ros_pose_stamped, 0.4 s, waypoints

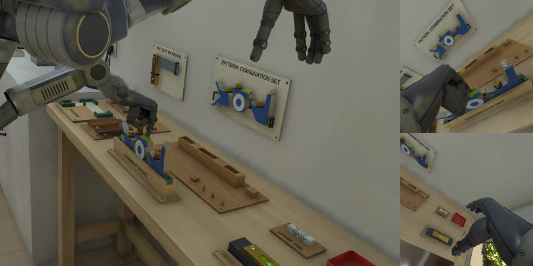R 410 -322 442, 0 0 -100, 100 0 0, 96, tips 15 -12 123, 21 106 124, 4 106 125, -13 107 122, -28 104 102. L 411 129 132, 21 0 -98, -98 0 -21, 0, tips 21 -44 80, 18 -48 124, 6 -43 74, -10 -40 66, -22 -38 59. Base. Camera -96 -798 534, 56 75 -34, 82 -56 12
right_pose: {position: {x: 0.4104, y: -0.3216, z: 0.4416}, orientation: {x: -0.707, y: -0.707, z: 0.001, w: 0.001}}
right_gripper: {position: 0.0960}
right_thumb: {thumb_x: 0.0150, thumb_y: -0.0121, thumb_z: 0.1231}
right_index: {index_x: 0.0211, index_y: 0.1057, index_z: 0.1242}
right_middle: {middle_x: 0.0040, middle_y: 0.1063, middle_z: 0.1253}
right_ring: {ring_x: -0.0125, ring_y: 0.1067, ring_z: 0.1216}
right_little: {little_x: -0.0281, little_y: 0.1044, little_z: 0.1022}
left_pose: {position: {x: 0.4107, y: 0.1289, z: 0.1319}, orientation: {x: -0.705, y: 0.702, z: -0.075, w: 0.074}}
left_gripper: {position: 0.0000}
left_thumb: {thumb_x: 0.0212, thumb_y: -0.0442, thumb_z: 0.0804}
left_index: {index_x: 0.0176, index_y: -0.0480, index_z: 0.1240}
left_middle: {middle_x: 0.0061, middle_y: -0.0433, middle_z: 0.0741}
left_ring: {ring_x: -0.0102, ring_y: -0.0400, ring_z: 0.0663}
left_little: {little_x: -0.0223, little_y: -0.0385, little_z: 0.0593}
base: {forward: 0.0000, left: 0.0000, turn_left: 0.000}

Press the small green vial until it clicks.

right_pose: {position: {x: 0.4103, y: -0.3221, z: 0.4415}, orientation: {x: -0.707, y: -0.707, z: 0.001, w: 0.001}}
left_pose: {position: {x: 0.4104, y: 0.1286, z: 0.1231}, orientation: {x: -0.705, y: 0.702, z: -0.075, w: 0.073}}
left_thumb: {thumb_x: 0.0207, thumb_y: -0.0446, thumb_z: 0.0800}
left_index: {index_x: 0.0166, index_y: -0.0479, index_z: 0.1240}
left_middle: {middle_x: 0.0060, middle_y: -0.0433, middle_z: 0.0740}
left_ring: {ring_x: -0.0103, ring_y: -0.0396, ring_z: 0.0661}
left_little: {little_x: -0.0223, little_y: -0.0385, little_z: 0.0592}
